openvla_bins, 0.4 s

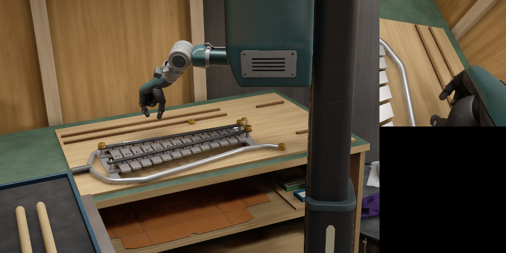R -115 -39 1752, 4 93 38, -87 -16 47, 15, tips 15 25 124, 15 68 125, 7 43 74, -10 40 66, -22 39 60. Base. Camera 692, -5 -93 -37

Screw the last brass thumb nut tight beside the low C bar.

171 110 169 124 49 96 41 128 128 128 128 128 128 128 128 128 128 128 128 128 128 128 128 128 128
